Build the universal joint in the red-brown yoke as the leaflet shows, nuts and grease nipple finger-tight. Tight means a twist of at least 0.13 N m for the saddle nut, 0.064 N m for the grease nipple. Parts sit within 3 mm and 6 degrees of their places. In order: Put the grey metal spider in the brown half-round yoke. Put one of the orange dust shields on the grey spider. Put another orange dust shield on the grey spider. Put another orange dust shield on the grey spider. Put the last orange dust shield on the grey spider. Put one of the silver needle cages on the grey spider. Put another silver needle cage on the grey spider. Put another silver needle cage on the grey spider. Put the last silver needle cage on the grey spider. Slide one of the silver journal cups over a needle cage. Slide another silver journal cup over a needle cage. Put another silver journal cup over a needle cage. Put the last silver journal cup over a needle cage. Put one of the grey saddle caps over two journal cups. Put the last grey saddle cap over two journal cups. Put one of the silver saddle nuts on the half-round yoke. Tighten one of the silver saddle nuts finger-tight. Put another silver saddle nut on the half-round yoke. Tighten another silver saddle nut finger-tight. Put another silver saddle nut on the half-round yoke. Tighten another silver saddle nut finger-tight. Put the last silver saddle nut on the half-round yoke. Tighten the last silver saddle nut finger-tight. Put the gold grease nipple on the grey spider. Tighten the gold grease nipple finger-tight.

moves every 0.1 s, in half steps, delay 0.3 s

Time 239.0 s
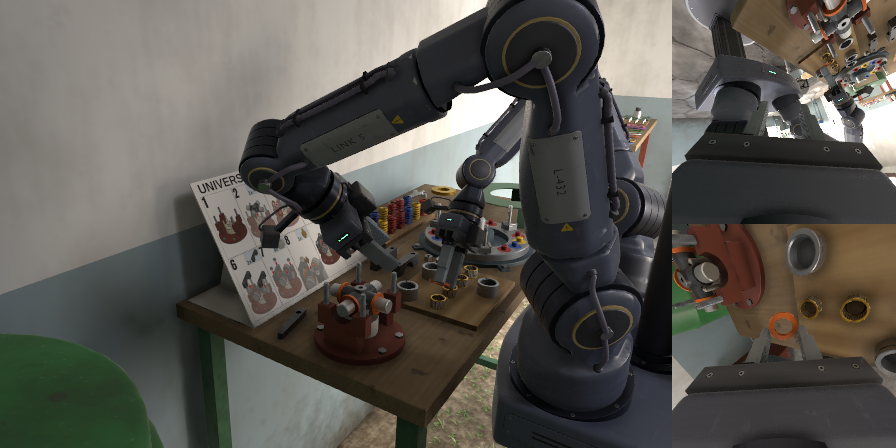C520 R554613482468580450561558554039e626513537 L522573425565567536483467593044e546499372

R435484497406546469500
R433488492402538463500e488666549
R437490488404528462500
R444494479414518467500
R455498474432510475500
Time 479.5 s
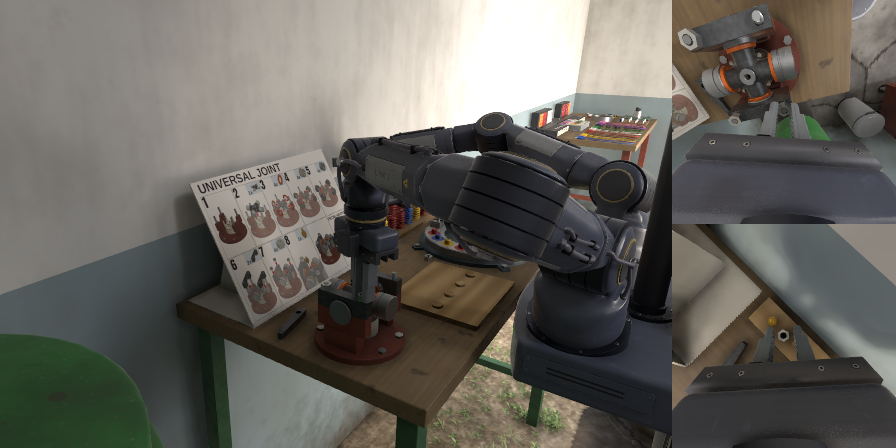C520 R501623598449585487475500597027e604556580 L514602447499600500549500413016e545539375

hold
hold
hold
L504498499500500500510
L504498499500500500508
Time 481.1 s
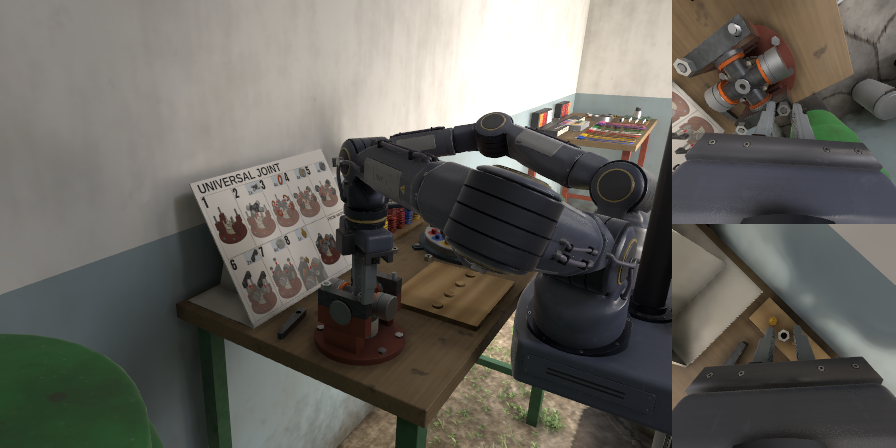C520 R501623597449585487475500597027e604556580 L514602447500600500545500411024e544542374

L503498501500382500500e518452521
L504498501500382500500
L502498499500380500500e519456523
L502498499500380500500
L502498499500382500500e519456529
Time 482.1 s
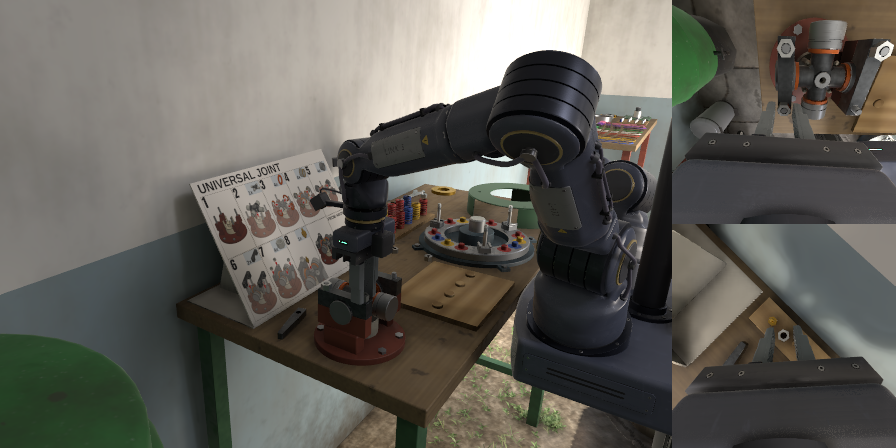C520 R501623598449585487475500597027e604556580 L514602447501600500554500584024e555517386

L503498501500382500500e512476528
L502496499500384500500
L504498499500384500500e510480522
L504498499500406500500
L502500499500452500500
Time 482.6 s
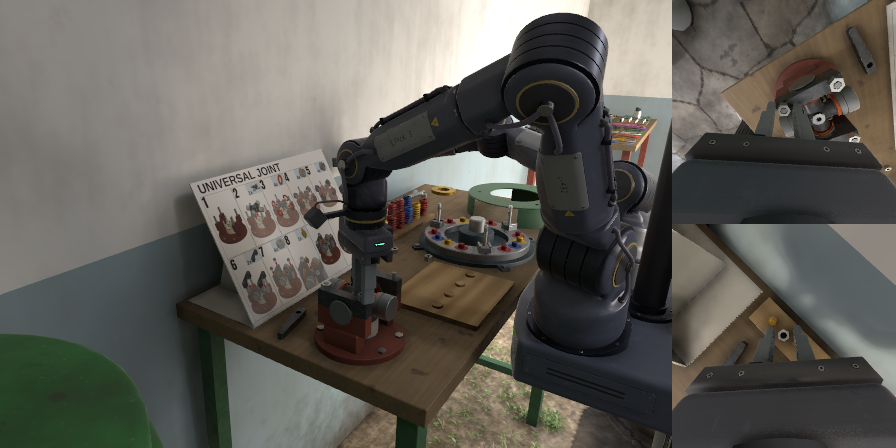C520 R501623598449585487475500597027e604556580 L514602447501600500455500589024e560508394

hold
L502498499
hold
L504498499500500500485
hold
hold
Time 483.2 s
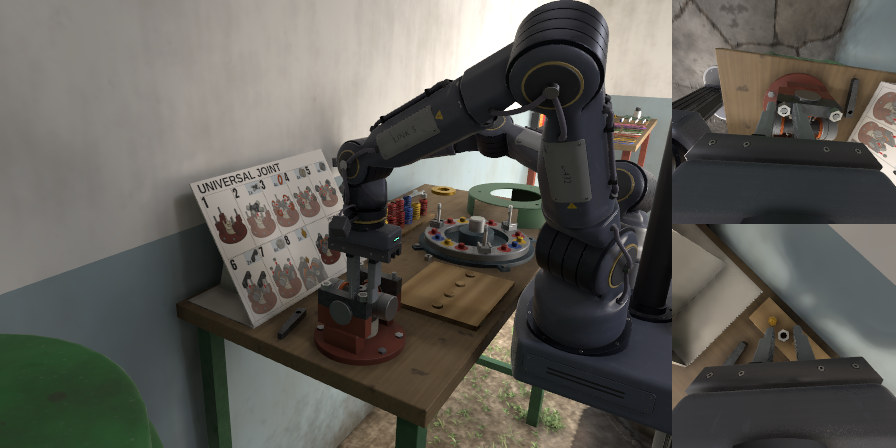C520 R501623598449585487475500597027e604556580 L514602447501600500416500554024e561505397

hold
hold
hold
L504498499500526500500
L504498499500572500500e490516484
L504498499500608500500
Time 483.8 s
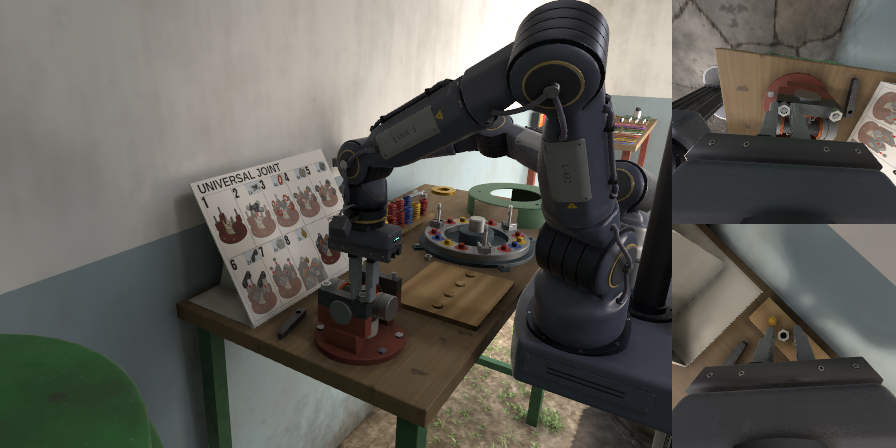C520 R501623598449585487475500597027e604556580 L514602447501600501416500554016e562505397

L504498499500620500500e481528471
L504498499501624502500
L502498499500622500500e477534466
L502498499500624500500e474542463
L502498499500624500500
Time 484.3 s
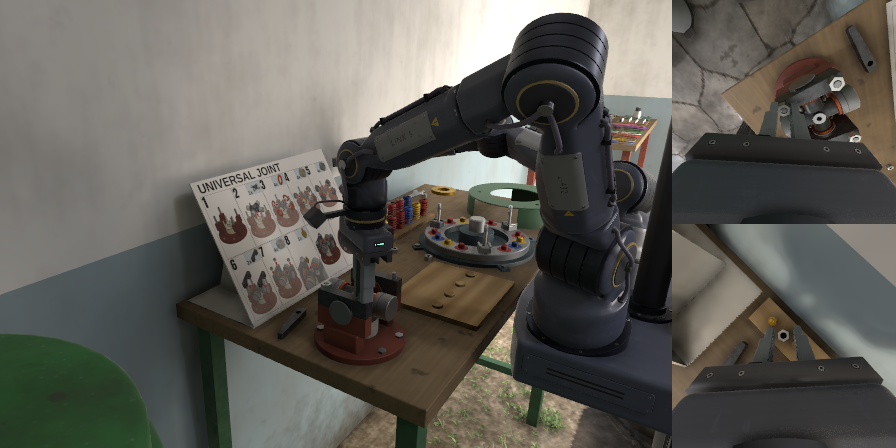C520 R501623598449585487475500597027e604556580 L514602447501600500475500597016e560508394

L502498499500620500500e473546465
L504498499500620500500
L504498499500622500500e474552469
L504498499500622500500
L504498499500622500500e474554473
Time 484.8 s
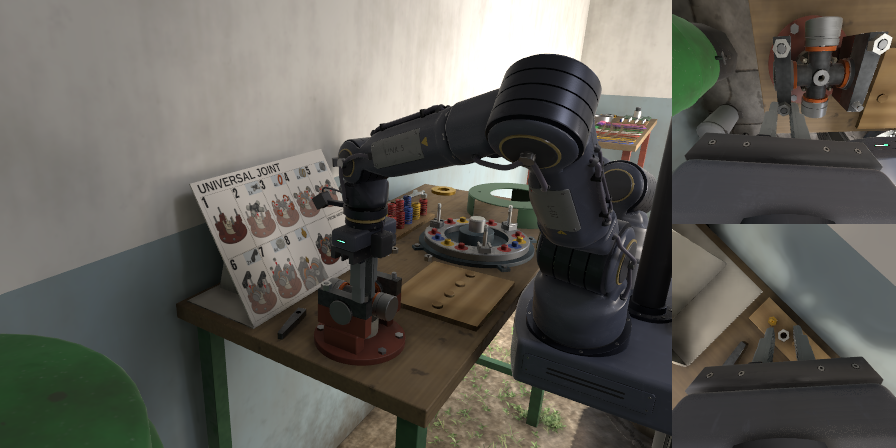C520 R501623598449585487475500597027e604556580 L514602447500600500574500567016e555518385

L504498499500620500500
L504498499500622500500
L504498499500620500500e475554483
L504498499500622500500
L504498499500624500500
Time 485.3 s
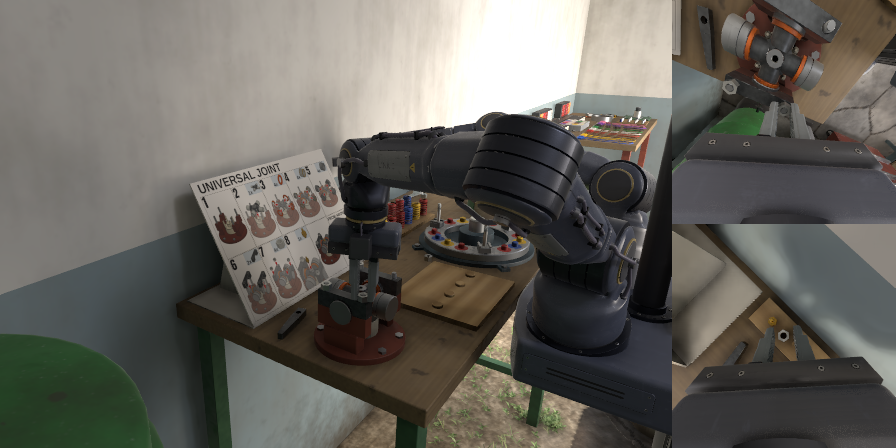C520 R501623598449585487475500597027e604556580 L514602447500600500594500466016e549530378

L504498499500624500500e478550493
L504498499500624500500
L504498499500598500500
L504498499500550500500
hold
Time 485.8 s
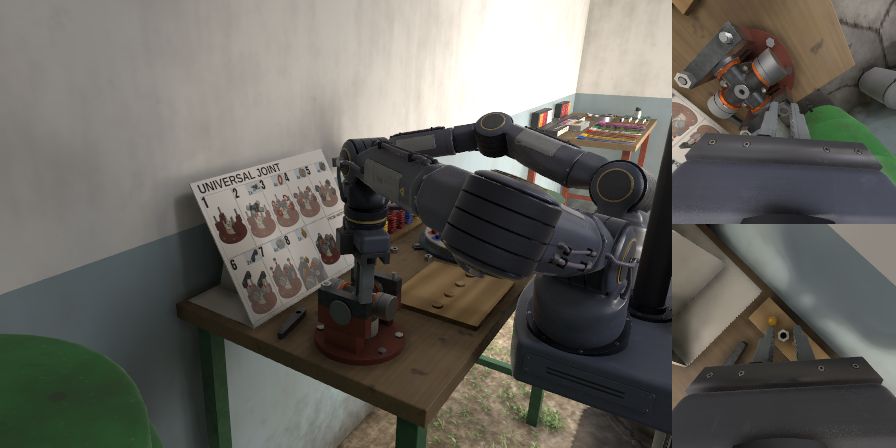C520 R501624598449585487475500597027e604556580 L514602447499600500514500401016e544543374

hold
L504498499500514500500e494510502
L504498499500524500500
L504498499497520499500
hold
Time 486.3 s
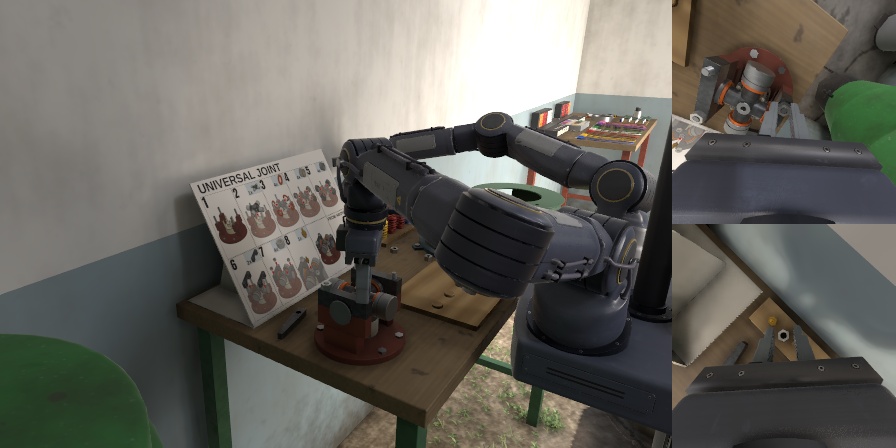C520 R501623598449585487475500597027e604556580 L514602447499600501481501402016e542548373

hold
L502498499500500500510
L502498499500500500507
hold
hold
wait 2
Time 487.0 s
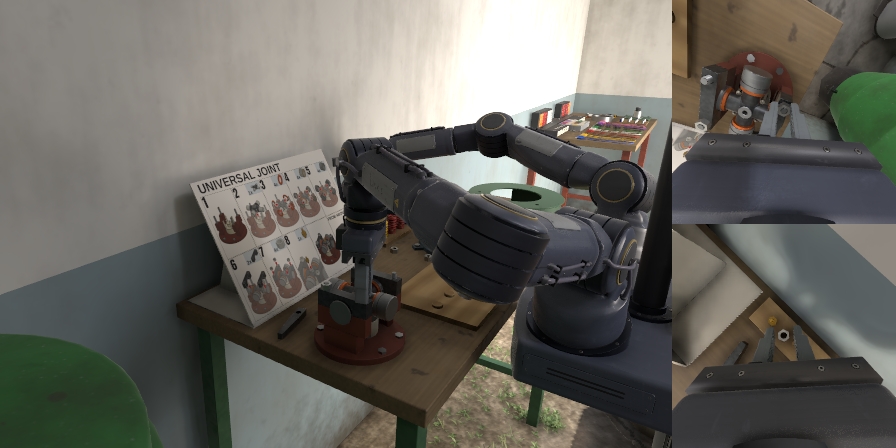C520 R501623598449585487475500597027e604556580 L514602447500600500471500404017e541549373

hold
R502504499 L503494501
R502508499 L502488499
R504514499 L504474499
R504516499 L504464499
R504514499 L504462501
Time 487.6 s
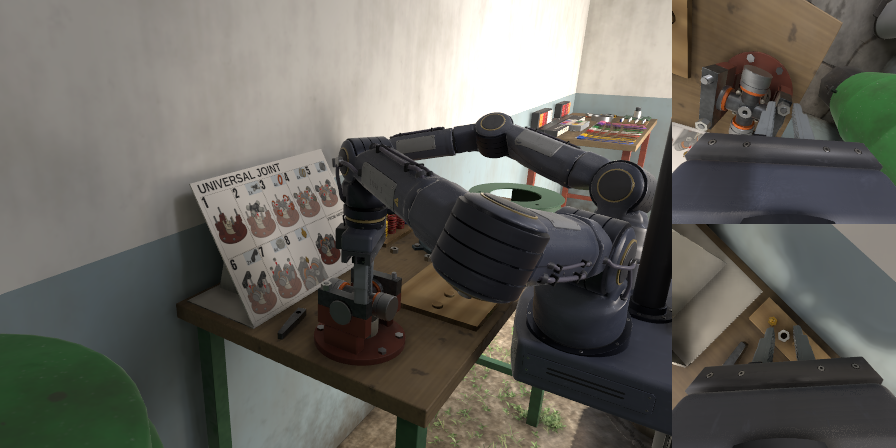C520 R501624597449585487474500597027e604557580 L514602447500600500471500404024e541549373

R502508499 L503474501
L503484501
hold
hold
hold
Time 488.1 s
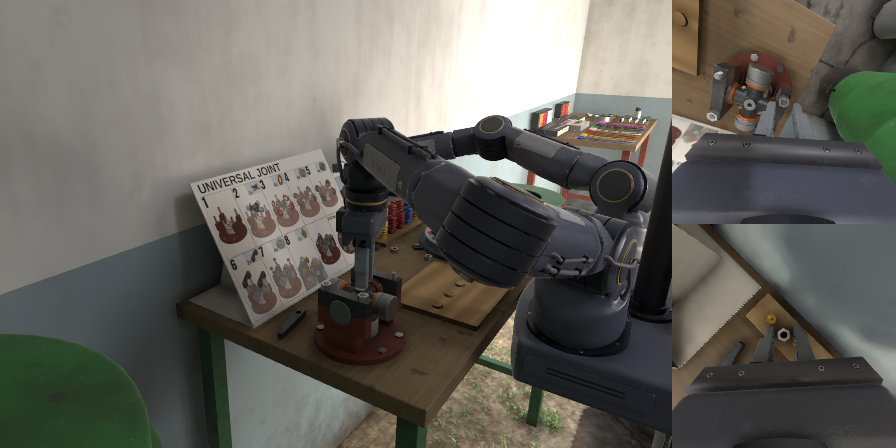C520 R501628597449585487475500597027e604558581 L514595447500600500471500404024e542545374

R502498499500500500474
hold
hold
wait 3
R502494499 L500498500500494500500
R502488499 L497498499500480500500e498500501
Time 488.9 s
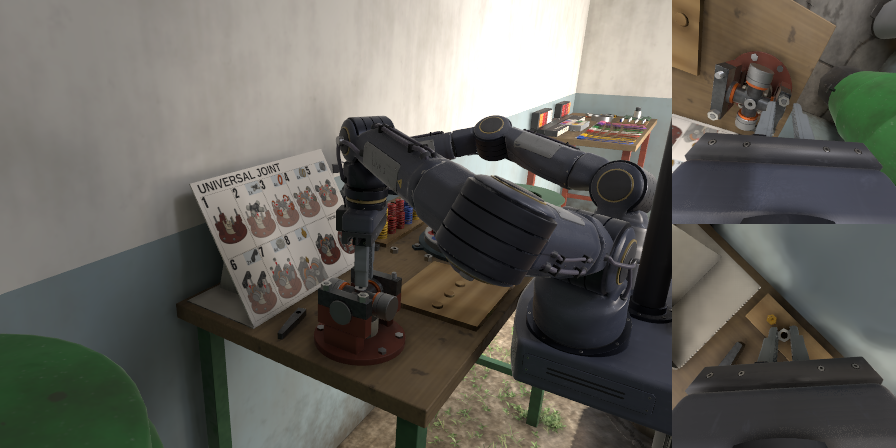C520 R501628597449585487475500597017e603558581 L514594447500600500471500404024e542545374

R504474501 L493500498501458502500
R509458501 L489500498501430502500
R522438496 L486500496500410500500
R538426489 L483498495500400500500e510464511
R553420469 L482498496500396500500e509466514
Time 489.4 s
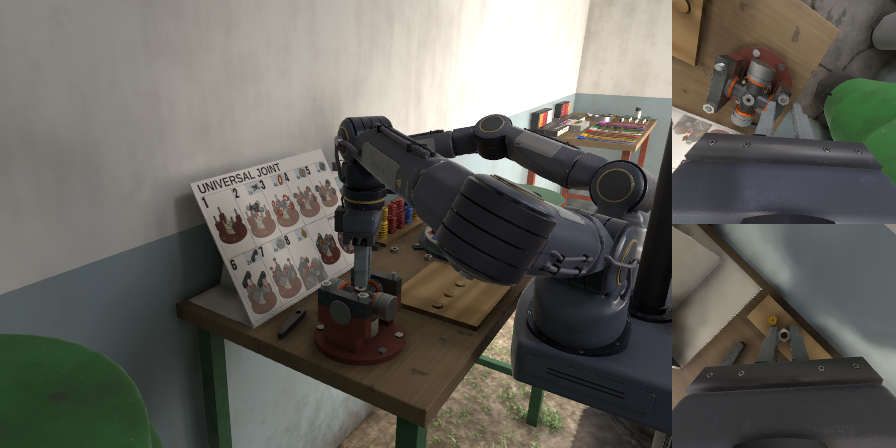C520 R501626597449585487475500597016e604557581 L513595447500600500485500401024e543544374

R561424438498498501500 L482498496500396500500e508466516
R560434411498496501500 L482500496500396500500e509464518
R552444390499492498500 L482500496500398500500e509464518
R543452375499488498500 L482500496500396500500e507466521
R534460369499486498500 L482500496500396500500e507468521
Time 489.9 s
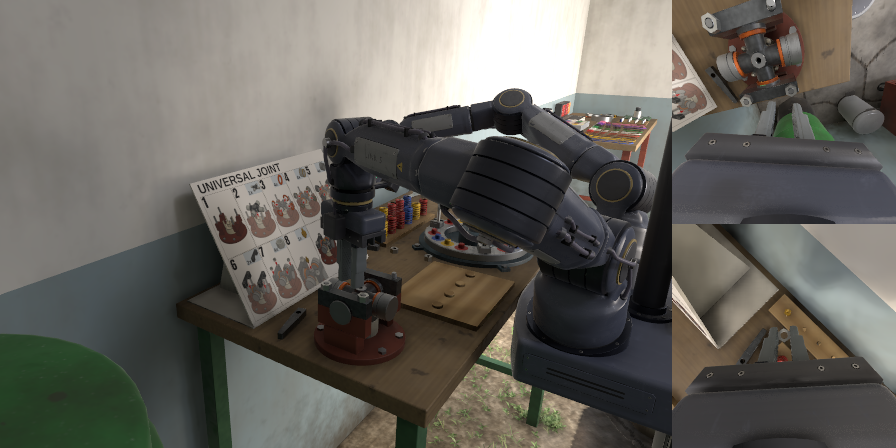C520 R511608591449585487475500597016e616539582 L508595446500600500566500425024e546535377

R527466367500486500500 L482500496498398501500e505470521
R525470366500486500500 L482498498498398501500e506470523
R524472362500486500500 L482498496500396500500e506472523
R522476365499486498500 L484498497501398502500e504476522
R519478362499486498500 L483500495500398500500e501478521
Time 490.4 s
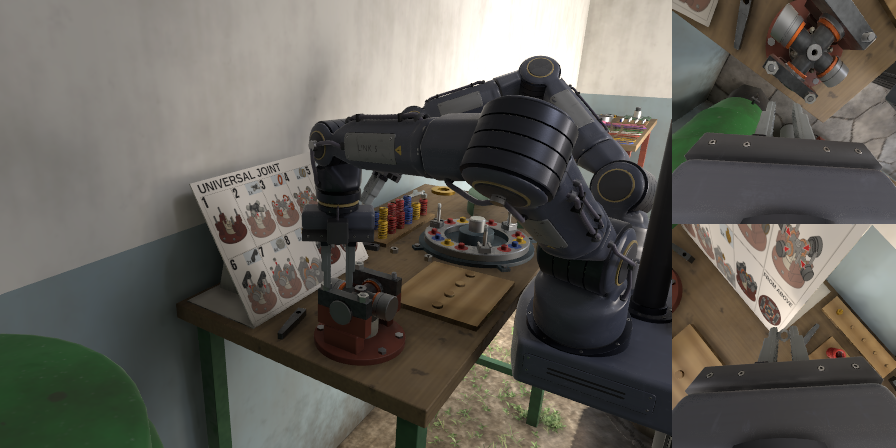C520 R521596560451585482466500594016e624521574 L503595445501600500600500506024e548526382

R515482363498486501500 L482500496500398500500e499480522
R515486361498484501500 L482500496500398500500e499484522
R515488363500486500500 L484498497498402501500e498486520
R515490361500486500500 L487498498500416500500e498488518
R513494362498486501500 L491498499501442502500e498492511
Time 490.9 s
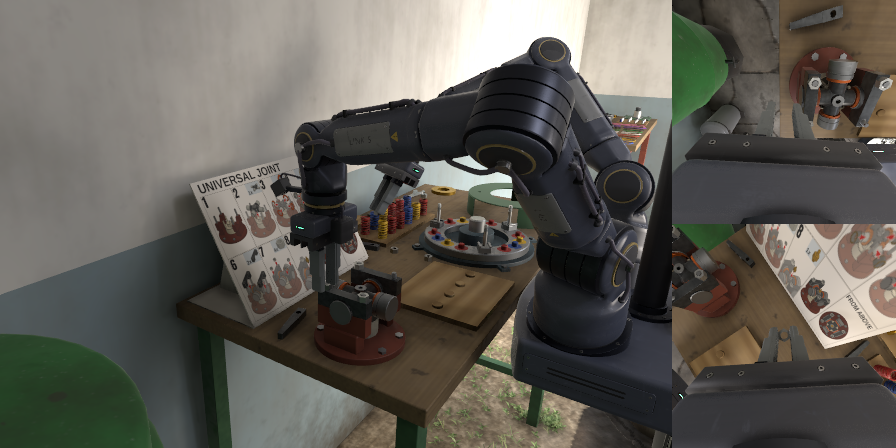C520 R525591524454585477455500589016e622512562 L498596444501600500556500583024e549519388

R511502363498488501500 L496498499501466502500
R509510363498490501500
R508524378501492502500
R507538406
R505540443
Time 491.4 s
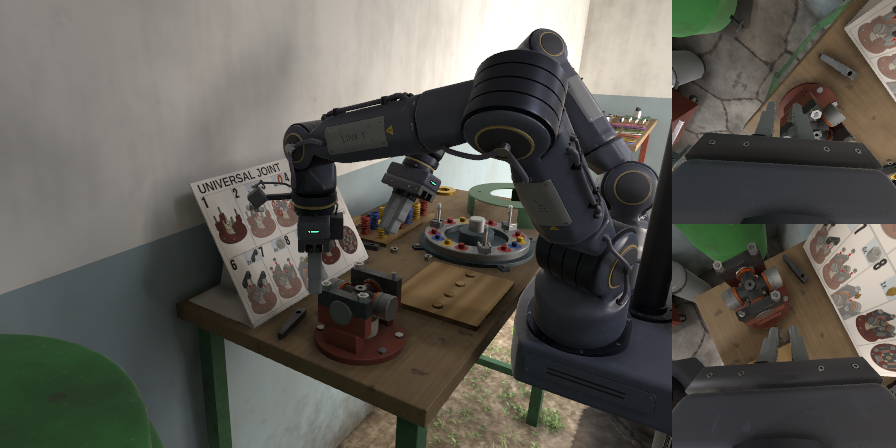C520 R528589489457585471444500583016e612508548 L494596443500600500496500600024e549517391

R504530475498500501500e479512482
R504516494
hold
hold
hold
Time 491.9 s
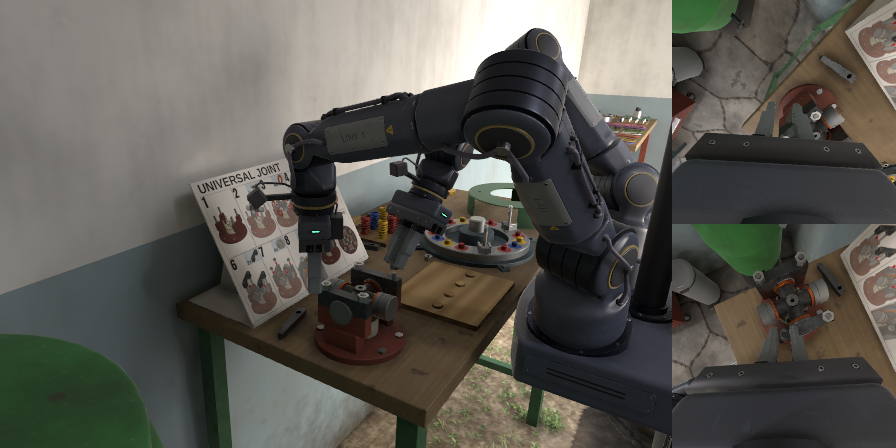C520 R529598468457585469441500581016e603509533 L494596443500600500495500600024e549516391

hold
R503500501
R503502501502500499500
R503502501
R503504501
R503506501
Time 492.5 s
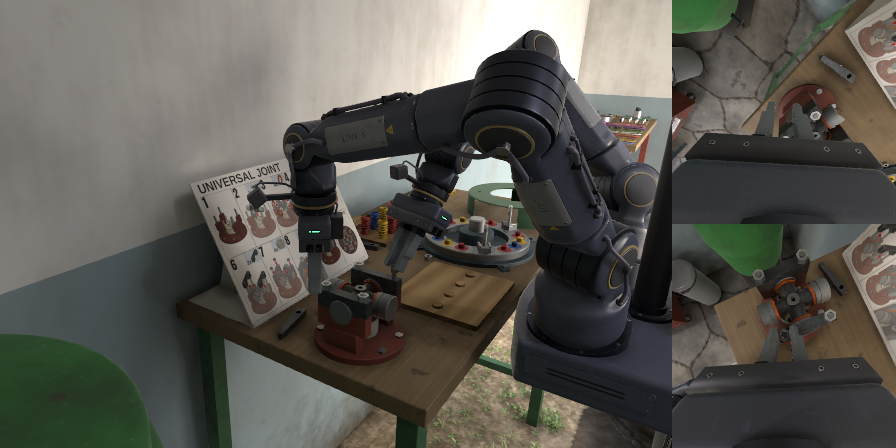C520 R529598468457585469441500581016e603509534 L494596443500600500495500600024e549517391

R502506499
R502506499
R503504501
R504502501
R503502501
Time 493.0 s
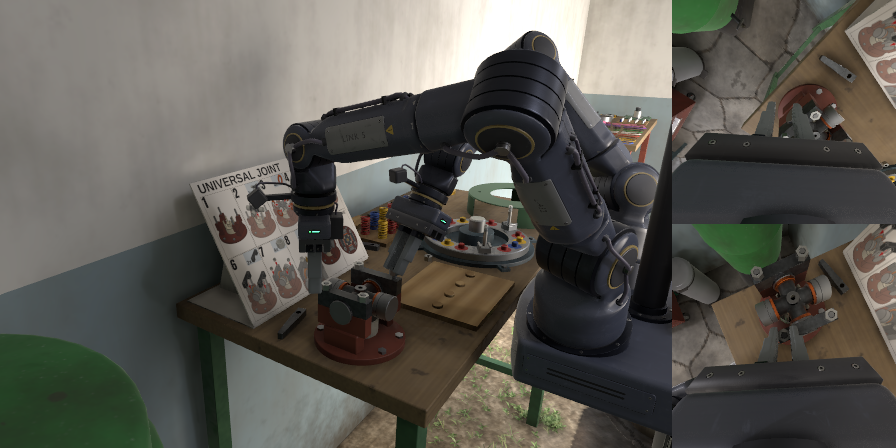C520 R528600468458585470441500581016e602510533 L494596443500600500495500600024e549517391

hold
hold
R503502501500500500511
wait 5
R504494501
R503490501
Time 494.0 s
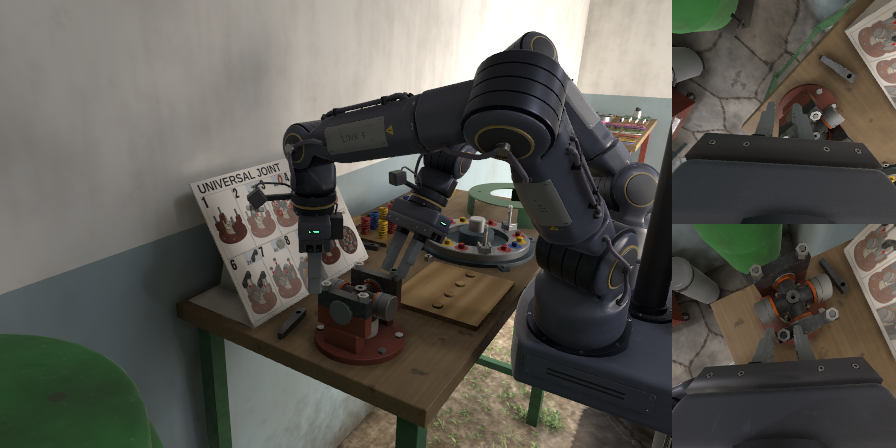C520 R528601468458585470441500581027e601510533 L494596443500600500495500600024e549517391

R503476501 L508498504500492500500
R503458503 L519494510500480500500
R502444518 L536488523500458500500
R501436544 L554484538500434500500
R500442578499504498500 L569482550500414500500e535458532
R500458608499510498500 L576480554500406500500e537458533
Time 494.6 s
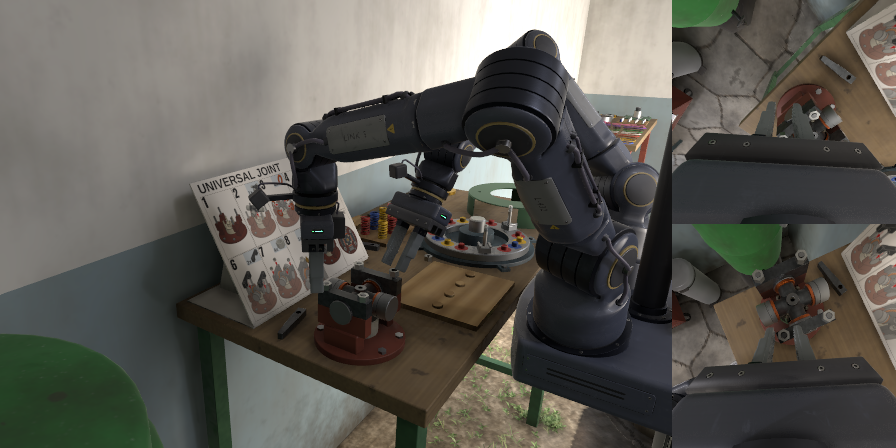C520 R529596468458585470441500581027e603509534 L495595444500600500489500599024e550515392

R498474628502516499500 L579482555500402500500e540460535
R496486633502520499500 L576486554500404500500e535466534
R493494636502524499500 L574494552500404500500e527474529
R492500634500526500500 L570500547500408500500e517482524
R492506632500526500500 L559512541502420499500
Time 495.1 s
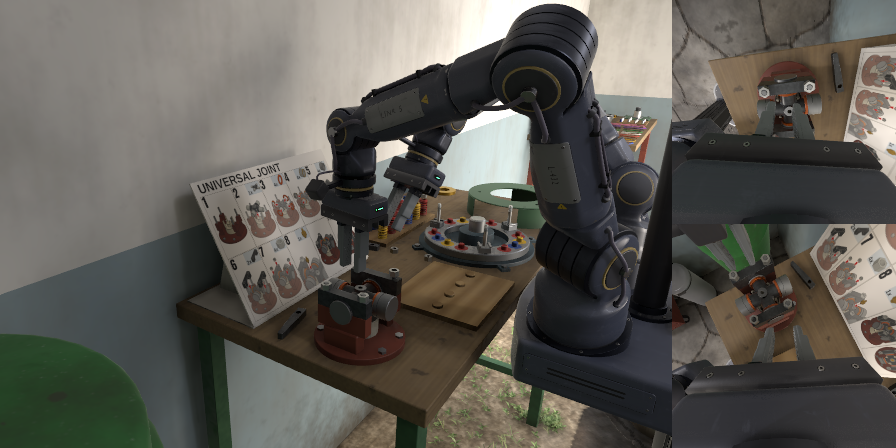C520 R528584489457586472446500584027e614506547 L512591456500600500426500567024e559505400

R490508635501526502500 L547524530502436499500
R488512634503526501500 L530528519502456499500
R485514632501524502500 L516524509500478500500
R484520635501526502500 L508516504500492500500
R481522632501526502500
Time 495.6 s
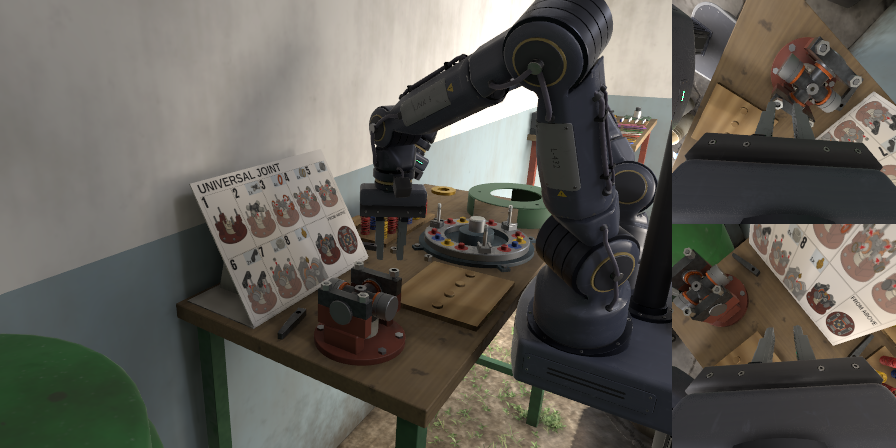C520 R526585524452586483467500594027e624507557 L528593467500600500400500499024e563500406

R478526629501526504500
R473530626499524504500
R468540626499526504500
R461546618499524504500e464556536
R450556605499520504500e453568534
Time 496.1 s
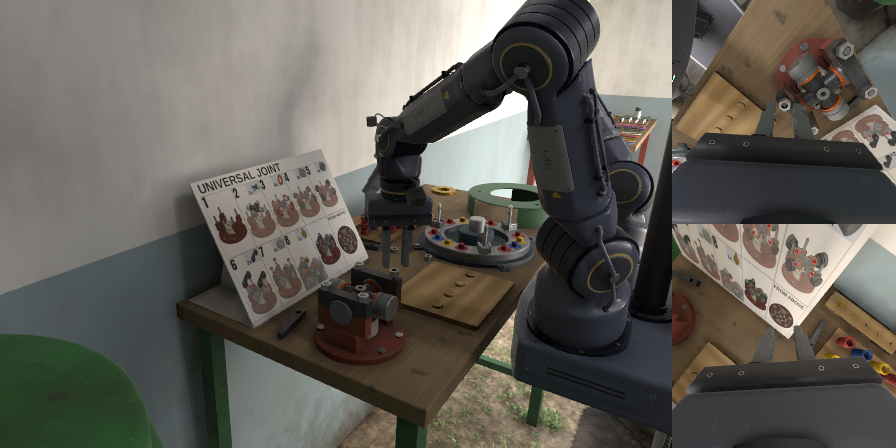C520 R521590558448585494488499599027e625512565 L529597469500600500401500489024e561501407

R440566587499514504500e439582530
R433574562
R434578536
R443570514
R461556499
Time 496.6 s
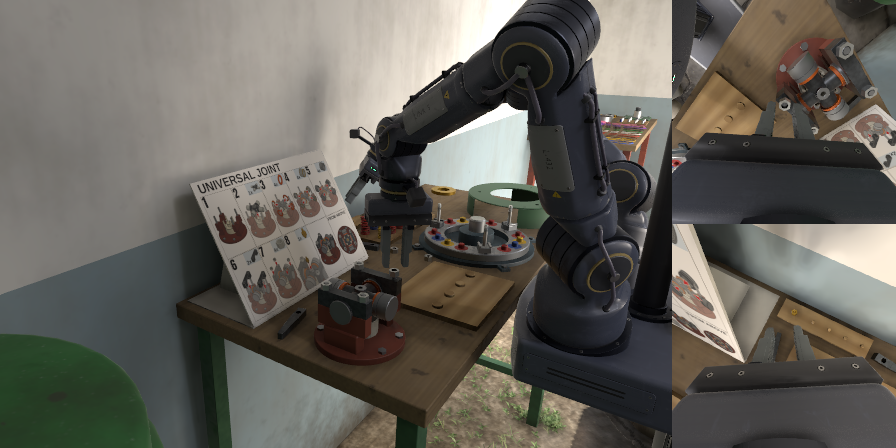C520 R509604587445583503507501600027e615528574 L529597469500600500401500489024e561501407

R480540497503502501500
R492524496
R497512497
R499502498
hold
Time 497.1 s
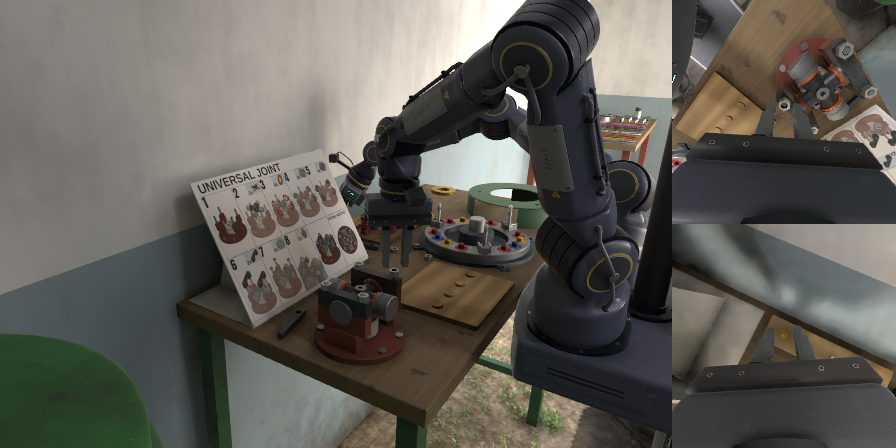C520 R497620593445583504508500600027e602544574 L529597469500600500401500489024e561501407

hold
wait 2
R501500497 L499498498
hold
L501500497
hold
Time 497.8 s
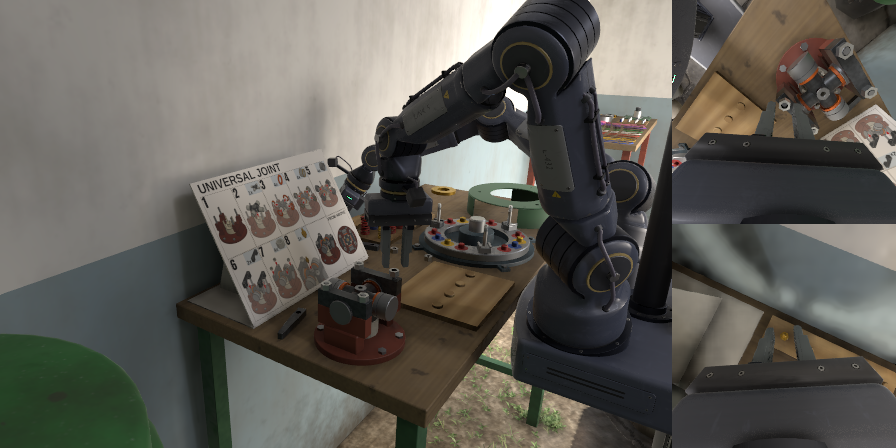C520 R496622592445583505508500600027e601545574 L529597469500600500401500489024e561501407

hold
L502502499
L502508499
L503514501
L504518501
L502514499
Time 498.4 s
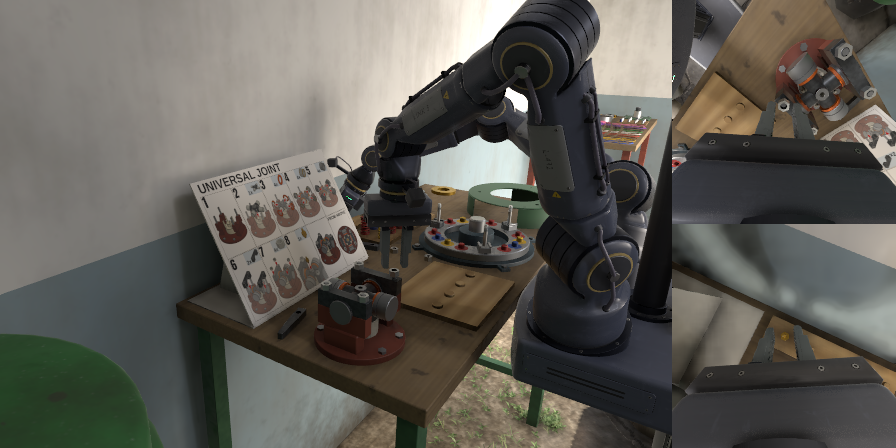C520 R496622592445583505508500600027e601545574 L529597468500600500401500489024e561501407

L502508499
L502502499
hold
hold
hold
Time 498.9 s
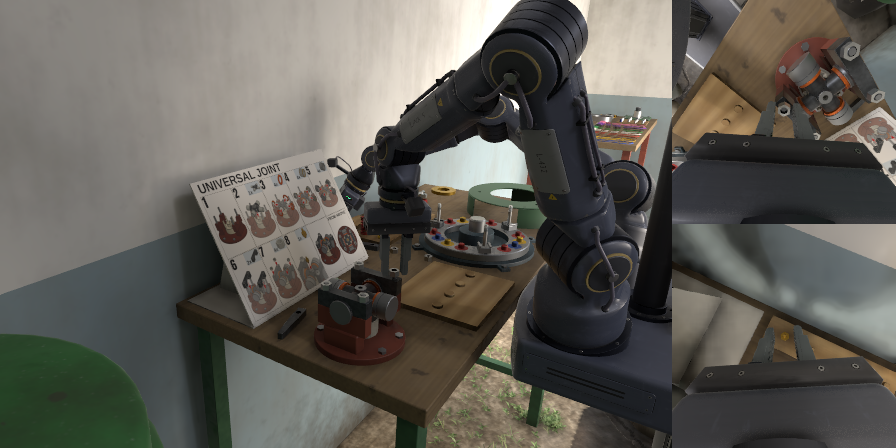C520 R496622592445583505508500600027e601545574 L529601469500600500401500489024e558503407

L502498499500500500486
hold
hold
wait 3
L502500499500526500500
L502502499500572500493e481516488
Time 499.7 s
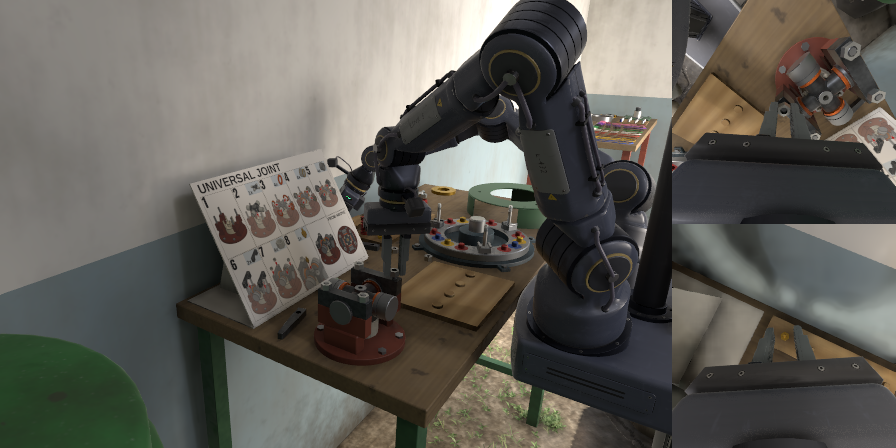C520 R496622592445583505508500600027e601545574 L529601469500600500401500489016e558503407

L502502499500608500500
L502502499500620500500e474524480
L502502499500624500500
L504502499500626500500e470530476
L504502499500626500500
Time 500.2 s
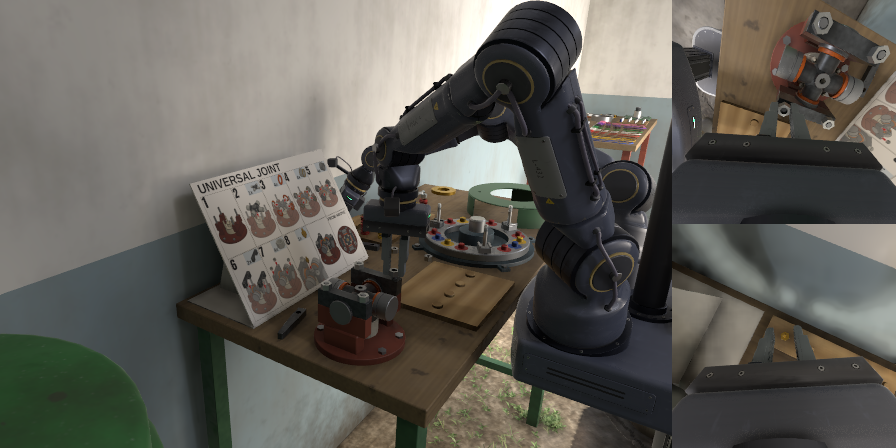C520 R496622592445583505508500600027e601545574 L529601469500600500409500541016e556505405

L504502499500626500500e465538474
L504502499500626500500
L503502497500624500500e462546475
L503500497500626500500
L503500497500624500500e460554478
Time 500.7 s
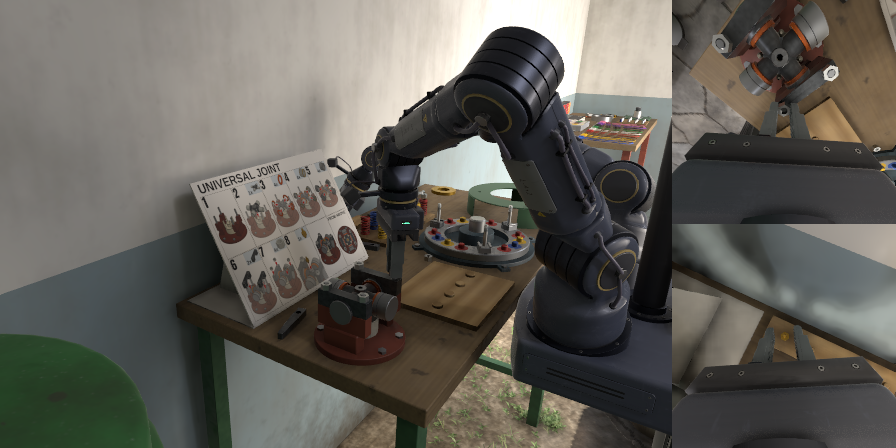C520 R496622592445583505508500600027e601545574 L529601469500600500494500600016e550511399

L501500497500624500500
L501500497500624500500e460558482
L501500497500622500500
R502498499 L501500497500624500500e464560487
L501500497500624500500
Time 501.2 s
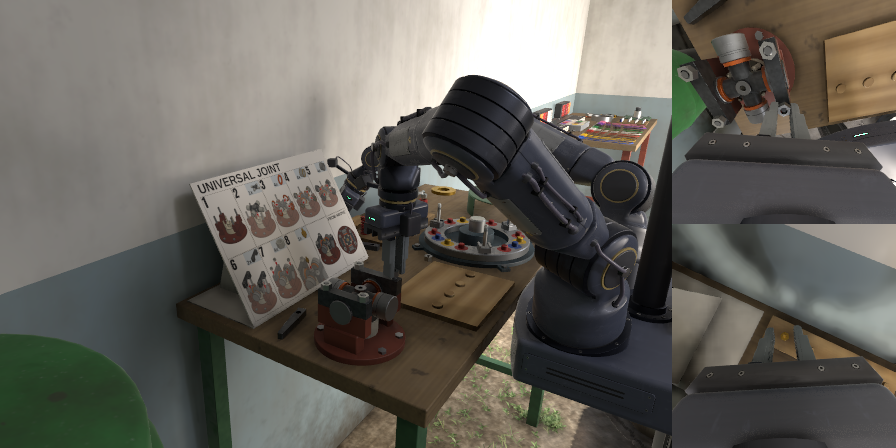C520 R496622592445583505508500600027e601545574 L529601469500600500586500550016e541523393

L501500497500622500500e468558494
L501500497500622500500
L501500497500622500500e472558499
L501500497500624500500
L501500497500622500500e476554504
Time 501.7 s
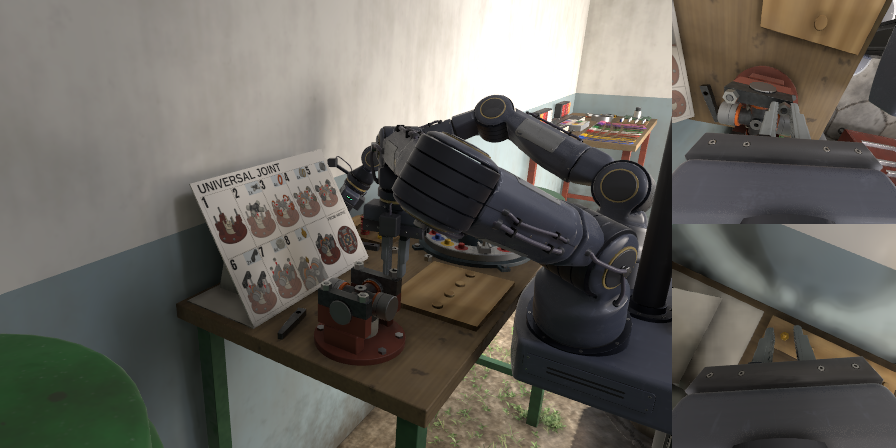C520 R496622592445583505508500600027e601545574 L529601469500600500585500447016e533537390

L501500497500626500500
L502500499500624500500e489524504
L502500499500598500500
L502500499500550500500
hold
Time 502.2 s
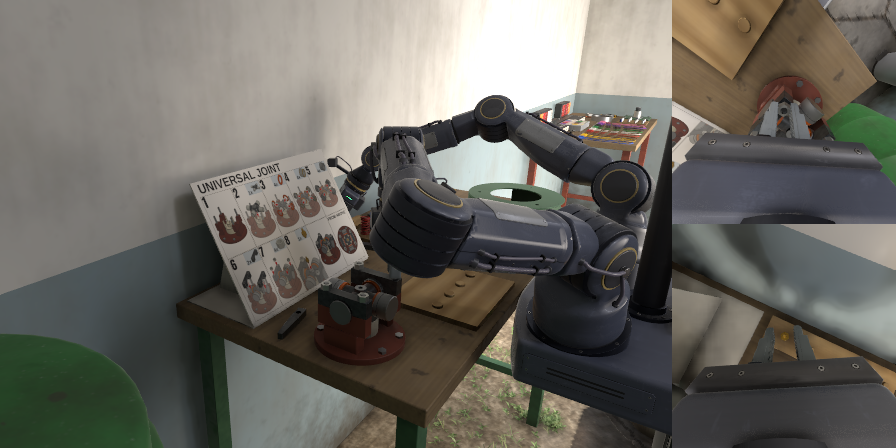C520 R496622592445583505508500600027e601545574 L529601469500600500490500400016e527550391

hold
hold
L501500497500498500510
L501500497500500500508
hold
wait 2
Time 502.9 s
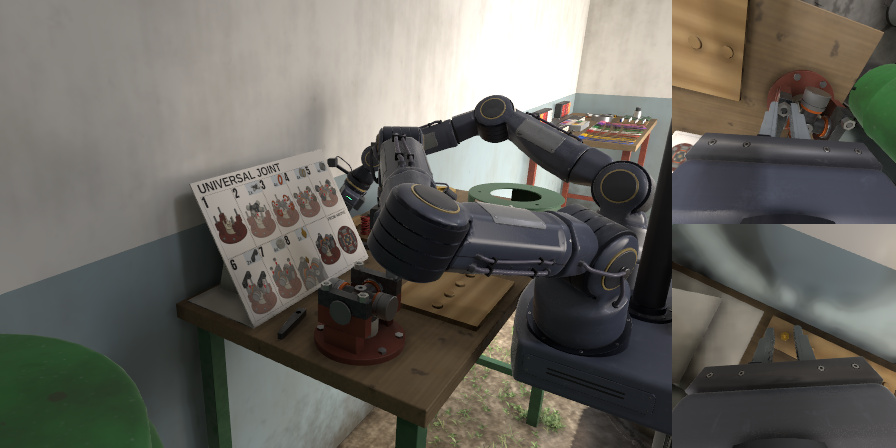C520 R496622592445583505508500600027e601545574 L529601469500600500459500409016e526552391

L503498501
L503498501500472500500
L503498501500426500500
L504498499500392500500
L504498499501380502500e523448498
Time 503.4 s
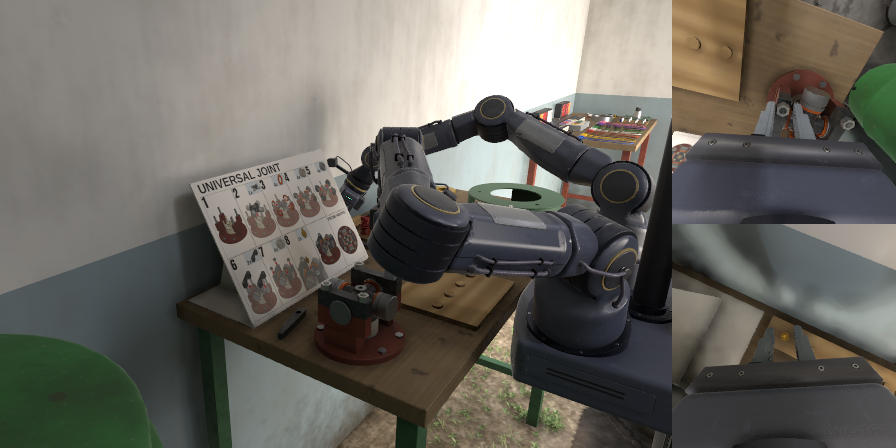C520 R496622592445583505508500600027e601545574 L529602468500600500459500409024e526552391

L504498499498376501500
L502498499500376500500e522452507
L501498502500376500500
L502498499500378500500e526450508
L502496499500376500500
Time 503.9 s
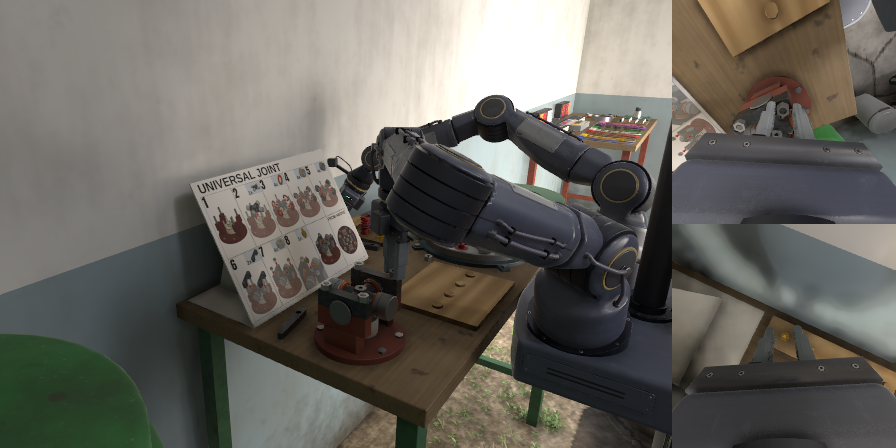C520 R496622592445583505508500600027e601545574 L529602468500600500553500415024e531540390

L504498499500376500500e530450513
L502498499500378500500
L502498499500378500500e530452519
L502498499500376500500
L504498501500378500500e530458524
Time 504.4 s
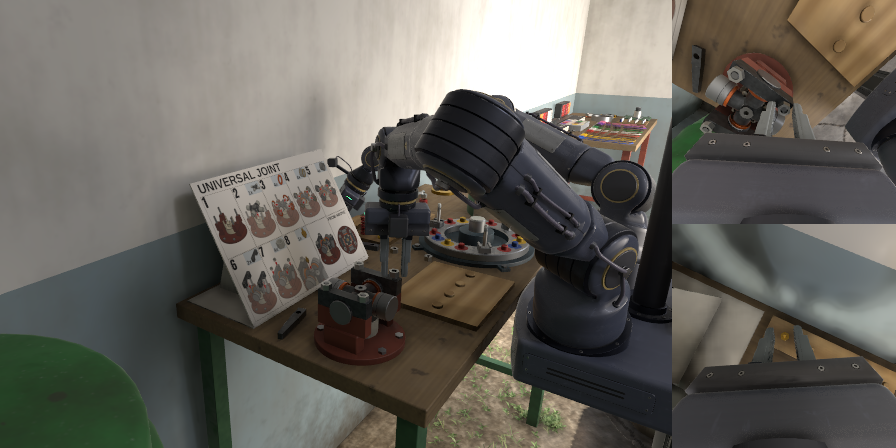C520 R496622592445583505508500600027e601545574 L529602468500600500600500506024e539526392

L503498501500378500500
L502498499500376500500e528464524
L502498499500376500500
L502498499500376500500e523470524
L502498499500376500500
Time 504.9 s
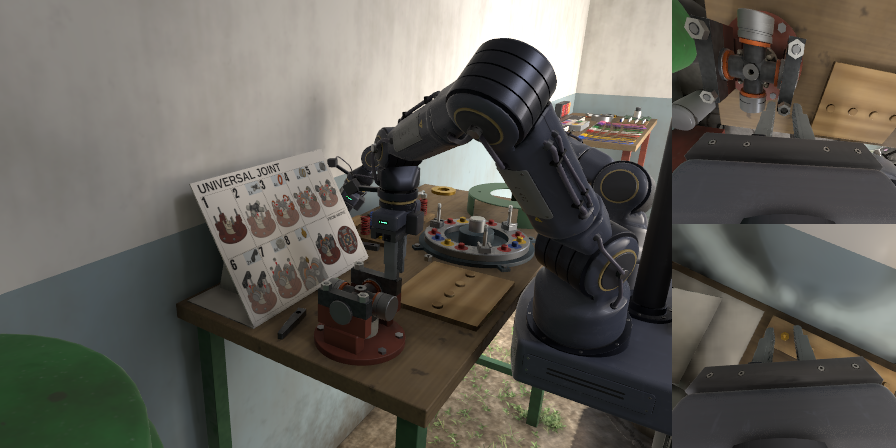C520 R496622592445583505508500600027e601545574 L529601468500600500541500591024e547514398

L502500499500378500500e517480519
L502500499500376500500
L502498499500376500500e514486516
L502498499500376500500
L502498499500378500500
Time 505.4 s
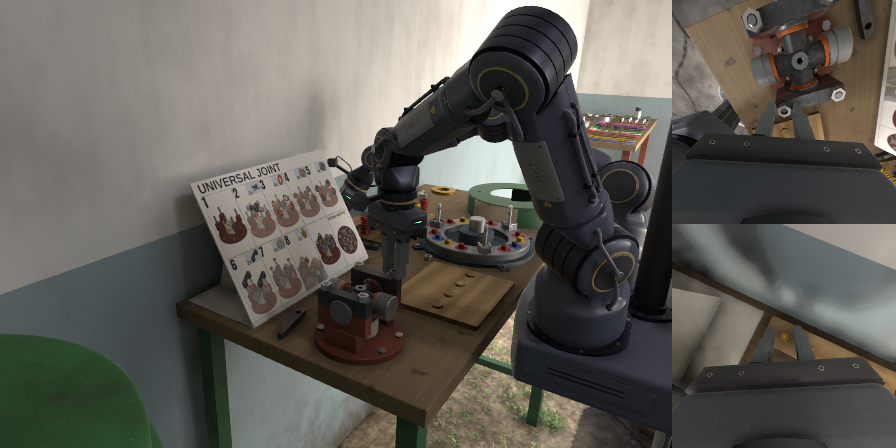C520 R496622592445583505508500600027e601545574 L529602468501600500437500578024e554506404

L502498499500402500500
L504498499498448501500
hold
hold
hold
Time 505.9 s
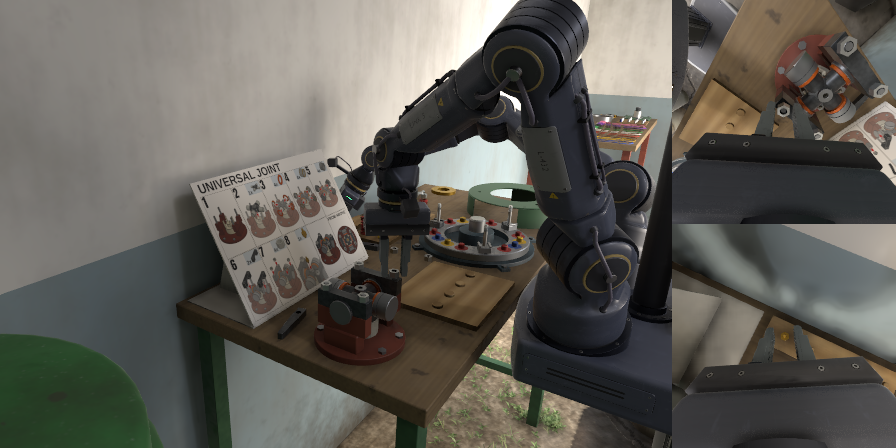C520 R496622592445583505508500600027e601545574 L529601468501600500400501492024e559502408

L502498499501500502485
hold
hold
hold
hold
hold
